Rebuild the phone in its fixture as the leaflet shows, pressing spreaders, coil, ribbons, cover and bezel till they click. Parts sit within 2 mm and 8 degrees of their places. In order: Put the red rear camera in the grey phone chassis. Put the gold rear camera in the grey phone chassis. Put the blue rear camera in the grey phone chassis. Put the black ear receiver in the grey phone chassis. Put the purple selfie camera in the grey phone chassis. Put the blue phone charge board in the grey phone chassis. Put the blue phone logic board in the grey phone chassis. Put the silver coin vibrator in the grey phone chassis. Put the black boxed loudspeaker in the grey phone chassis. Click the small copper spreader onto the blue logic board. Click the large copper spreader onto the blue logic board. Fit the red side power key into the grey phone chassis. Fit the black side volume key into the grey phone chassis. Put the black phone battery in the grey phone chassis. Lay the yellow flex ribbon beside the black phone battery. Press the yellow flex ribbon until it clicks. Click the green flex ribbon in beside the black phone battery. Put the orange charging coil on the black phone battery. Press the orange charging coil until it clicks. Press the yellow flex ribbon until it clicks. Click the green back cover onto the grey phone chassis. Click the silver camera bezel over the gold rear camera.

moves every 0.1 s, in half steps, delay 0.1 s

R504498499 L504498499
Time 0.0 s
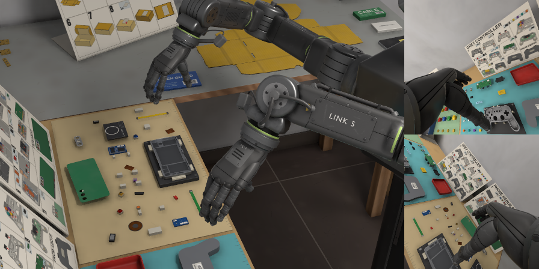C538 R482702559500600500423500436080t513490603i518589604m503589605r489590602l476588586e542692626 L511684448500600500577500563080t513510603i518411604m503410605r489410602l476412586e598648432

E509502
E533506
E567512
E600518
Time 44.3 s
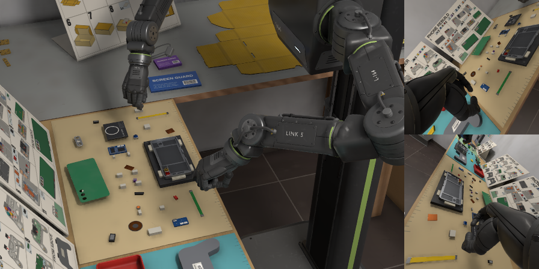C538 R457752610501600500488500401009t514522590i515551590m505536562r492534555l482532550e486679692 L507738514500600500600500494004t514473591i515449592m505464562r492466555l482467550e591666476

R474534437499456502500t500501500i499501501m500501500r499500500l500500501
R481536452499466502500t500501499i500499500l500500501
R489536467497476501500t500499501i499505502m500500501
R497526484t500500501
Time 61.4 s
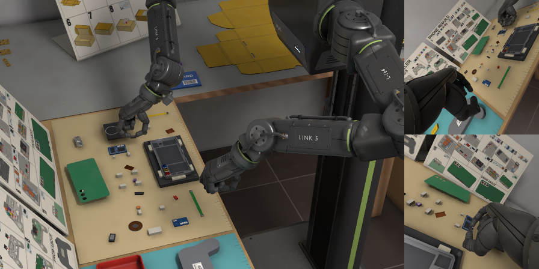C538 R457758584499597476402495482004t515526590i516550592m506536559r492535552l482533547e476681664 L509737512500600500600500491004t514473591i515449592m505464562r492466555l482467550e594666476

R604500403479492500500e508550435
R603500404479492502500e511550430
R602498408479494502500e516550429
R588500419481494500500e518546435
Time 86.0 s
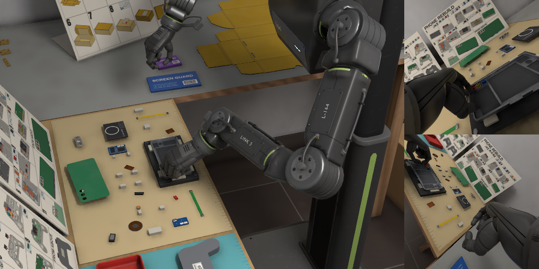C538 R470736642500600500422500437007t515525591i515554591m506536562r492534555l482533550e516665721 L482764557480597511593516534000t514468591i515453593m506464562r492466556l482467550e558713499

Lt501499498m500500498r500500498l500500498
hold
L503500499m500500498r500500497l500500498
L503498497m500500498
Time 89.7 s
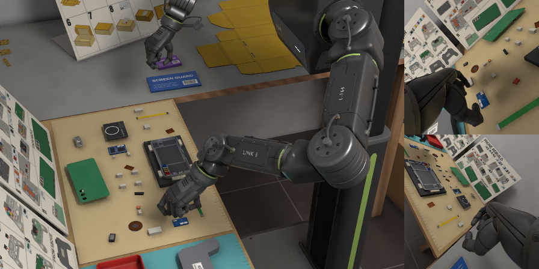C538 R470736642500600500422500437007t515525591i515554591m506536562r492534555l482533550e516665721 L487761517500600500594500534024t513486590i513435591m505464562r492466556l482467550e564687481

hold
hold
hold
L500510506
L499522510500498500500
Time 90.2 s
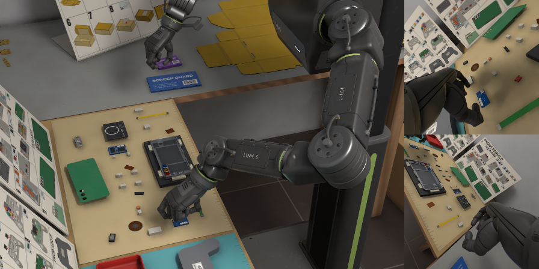C538 R470736642500600500422500437007t515525591i515554591m506536562r492534555l482533550e516665721 L487762517500600500594500534024t513486590i513435591m505464562r492466556l482467550e564687482

L498530514
L498532512
L500528508
L501524504
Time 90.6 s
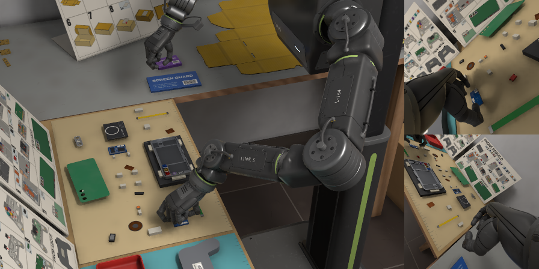C538 R470736642500600500422500437007t515525591i515554591m506536562r492534555l482533550e516665721 L487767518500600500594500535024t513486590i513435591m505464562r492466556l482467550e562691483

L501514503500500500500
hold
hold
hold
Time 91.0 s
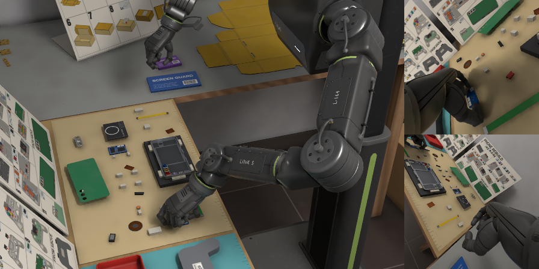C538 R470736642500600500422500437007t515525591i515554591m506536562r492534555l482533550e516665721 L486769519500600500594500535024t513486590i513435591m505464562r492466556l482467550e562692484

Lt501496500i501505500
hold
Li501505500
Lt500499500i500505500
Lt500501500i500502500r500500499
Lt500499500i500502499m500500498r500500498l501500498
L503496499t500497499i500503499m501500497r500500497
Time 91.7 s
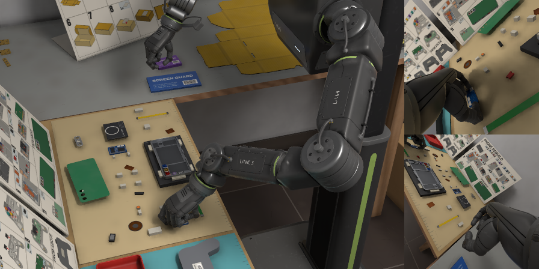C538 R470736642500600500422500437007t515525591i515554591m506536562r492534555l482533550e516665721 L486769519500600500594500535019t514484590i514440592m505464562r492466555l482467550e562692484

L503490499
L503484499m500500497r500500498l500500498
L502480501i501504499r500500498
L502482501r500499498l500499499
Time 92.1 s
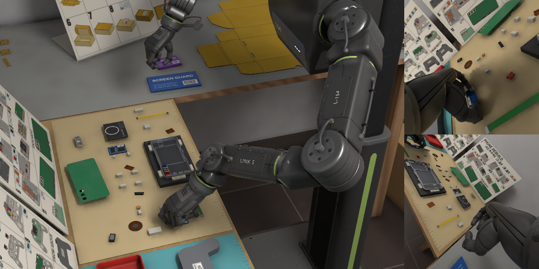C538 R470736642500600500422500437007t515525591i515554591m506536562r492534555l482533550e516665721 L487768518500600500594500535019t514483590i514439592m505464558r492466552l482467547e562691483

hold
hold
hold
hold
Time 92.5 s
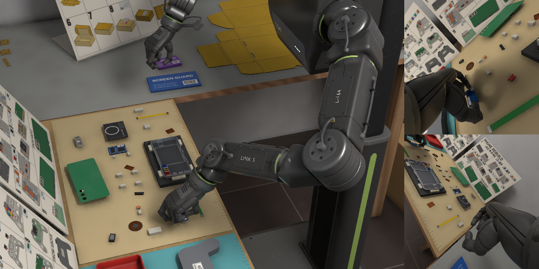C538 R470736642500600500422500437007t515525591i515554591m506536562r492534555l482533550e516665721 L487766519500600500594500535018t514483590i514439592m505464557r492465551l482466546e562690483

L502482501
L500468508
L496462532503500499500e483488501
L494466565506500500500e467500511
L490476598511500499500e449514524
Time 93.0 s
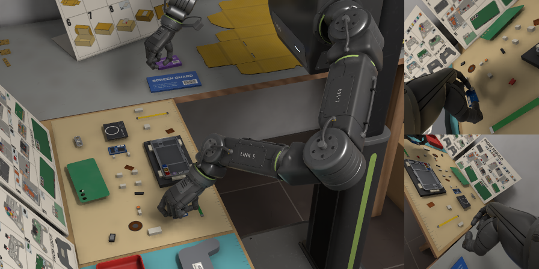C538 R470736642500600500422500437007t515525591i515554591m506536562r492534555l482533550e516665721 L486761521500600501594500535018t514483590i514439592m505464557r492465551l482466546e560689483

L487486622513502498500
L485494634513502498500
L486496638515502498500
L486498638515500498500e430542564
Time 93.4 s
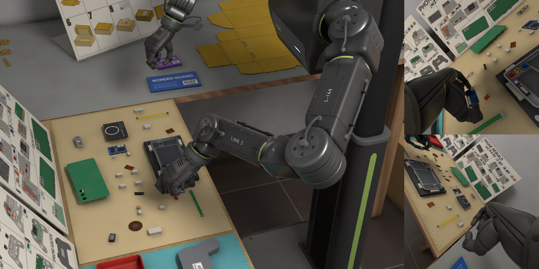C538 R470736642500600500422500437007t515525591i515554591m506536562r492534555l482533550e516665721 L483759541501600507594496534018t514483590i514439592m505464557r492465551l482466546e550695490

L486500638515500498500e430540570
L488500639515502498500e432538575
L490500639515502498500e437540581
L491498637515502498500e442538585
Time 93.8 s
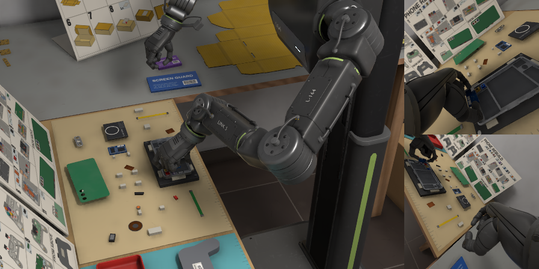C538 R470736642500600500422500437007t515525591i515554591m506536562r492534555l482533550e516665721 L481759564502599516594492533018t514483590i514439592m505464557r492465551l482466546e538701502

L490500631515500500500e448534586
L492502613513500500500
L496504587510500501500
L498508552
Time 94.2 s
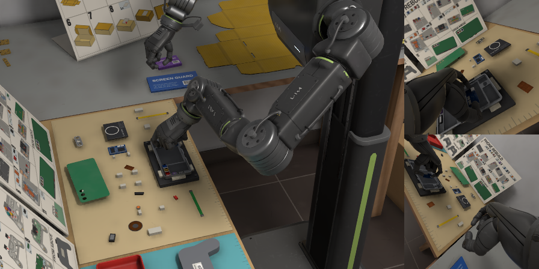C538 R470736642500600500422500437007t515525591i515554591m506536562r492534555l482533550e516665721 L479760585503597523594489532018t514483590i514439592m505464557r492465551l482466546e531706515

L499512523504500501500
L500514506
L500514500
hold
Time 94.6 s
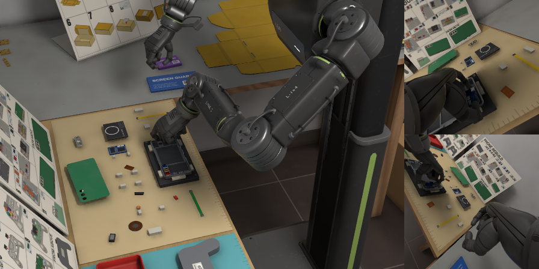C538 R470736642500600500422500437007t515525591i515554591m506536562r492534555l482533550e516665721 L478762590503597525594489532018t514483590i514439592m505464557r492465551l482466546e531708518

hold
L503500499
hold
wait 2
L503500499509498505500
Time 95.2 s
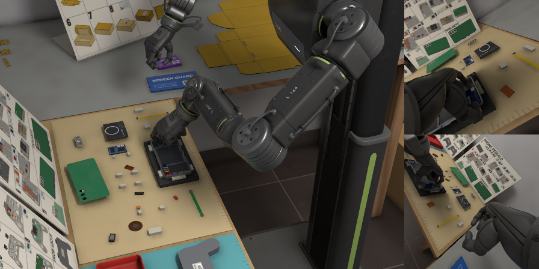C538 R470736642500600500422500437007t515525591i515554591m506536562r492534555l482533550e516665721 L478763590503597525594489532018t514483590i514439592m505464557r492465551l482466546e531709518

L503502497518496508500
L501504496526494512500
L501504496527494513500
L501502496520496510500
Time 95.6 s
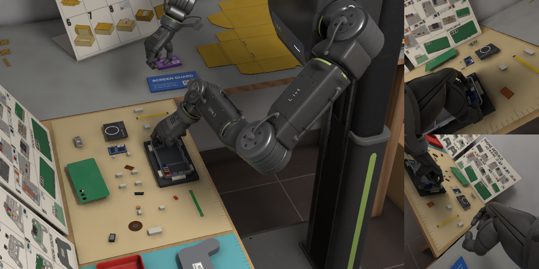C538 R470736642500600500422500437007t515525591i515554591m506536562r492534555l482533550e516665721 L478763591498594534594490533018t514483590i514439592m505464557r492465551l482466546e535711515

L503502497
L499500496
L497500495
Le495494496
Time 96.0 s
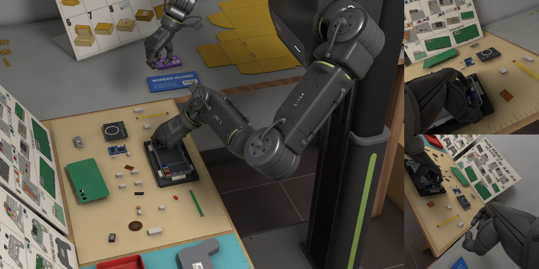C538 R470736642500600500422500437007t515525591i515554591m506536562r492534555l482533550e516665721 L477764590494591541594491534018t514483590i514439592m505464557r492465551l482466546e537712514

Lt500499500l500500499
L501498496i500501500l500500499
Lt500501500i500499500l500500501
Li500498500l500500501
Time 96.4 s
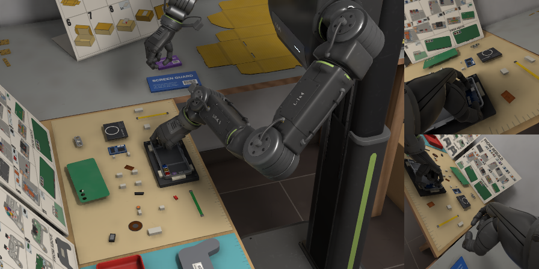C538 R470736642500600500422500437007t515525591i515554591m506536562r492534555l482533550e516665721 L477764590494591541594491534018t514483591i514439592m505464557r492465551l482466545e537711513

Lt500502500i500498500
Li500498500m500500502r500500502l500500501
L503498499m500500504l501501502
L503488499496500501500i499499500r500500503l501501502
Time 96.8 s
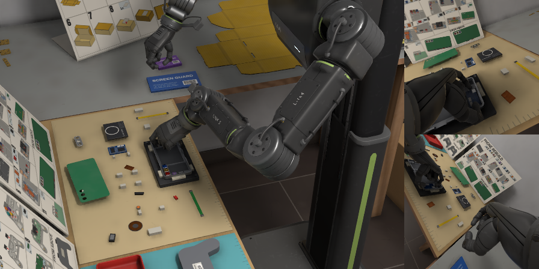C538 R470736642500600500422500437007t515525591i515554591m506536562r492534555l482533550e516665721 L477764590494591540594491534021t514485591i514437592m505464558r492465552l482466547e537711513

L503478499490500499500m500500503l500501502
L504472499478500497500r500500502
L504472501468500494500l500500501e456474528
L505474504460500494500e419430538
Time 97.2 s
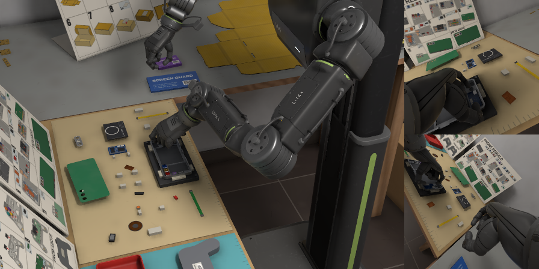C538 R470736642500600500422500437007t515525591i515554591m506536562r492534555l482533550e516665721 L477761589495594534594493534022t514485591i513436592m505464562r492465554l482467549e533709515

L505476504454500492500r500501501e377360552
L503478497454500494500e370326568
L500482487456498495500e391330579
L499486483468498496500e434382563
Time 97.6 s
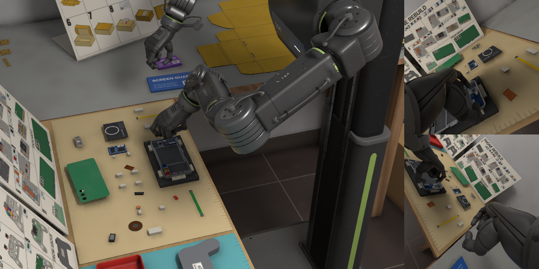C538 R470736642500600500422500437007t515525591i515554591m506536562r492534555l482533550e516665721 L478757590499599511594497535022t514485591i513436592m505464562r492466555l482467550e514686524

hold
hold
hold
hold
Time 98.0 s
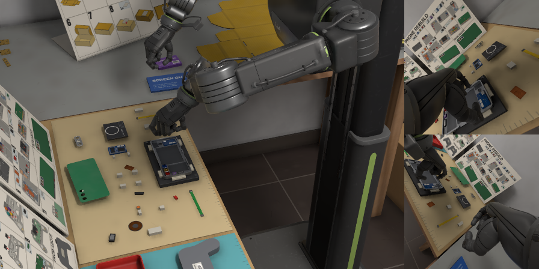C538 R470736642500600500422500437007t515525591i515554591m506536562r492534555l482533550e516665721 L478756588500600500593500536022t514485591i513436592m505464562r492466555l482467550e510678529

hold
L503498499501512503500t501495500i501505500
L505500497505526504500
L506500494506536506500t500495500i501505500
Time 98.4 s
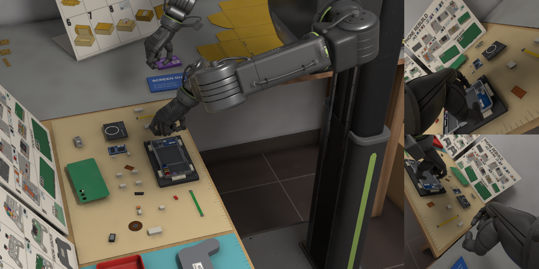C538 R470736642500600500422500437007t515525591i515554591m506536562r492534555l482533550e516665721 L478756588500600500594500533018t514483591i514439592m505464562r492466555l482467550e511678527

L505502491508542507500i501505500
L505502491508544507500i500505500
L505504491508546507500t500498500i500505500e524504449
L505504491508546509500t500497500i500505500e526506450
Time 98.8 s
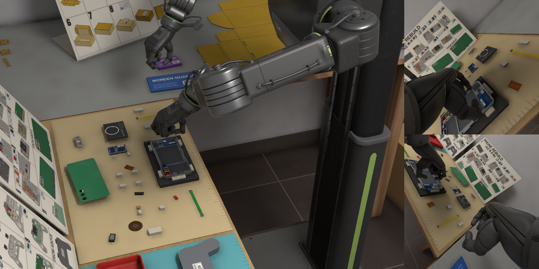C538 R470736642500600500422500437007t515525591i515554591m506536562r492534555l482533550e516665721 L478757587497600505599503510011t514479591i515445592m505464562r492466555l482467550e513677520

L505504491508546509500t501497500i501505500
L504504493508546507500t501496500i501506500
L504502493508546507500i500506500
L504502493508546507500t500497500i501506500
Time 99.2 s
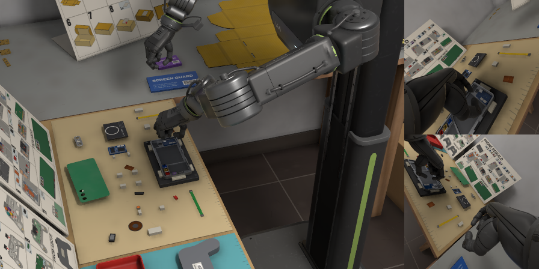C538 R470736642500600500422500437007t515525591i515554591m506536562r492534555l482533550e516665721 L478757586494599510598507484004t515475591i515451592m505464562r492466555l482467550e517677513

L503500490508546507500t500497499i501505499
L503502490508546507500t500497500e518492470
L505506491508544507500t500496500i500502499e513494479
L504518493506536506500t500496500
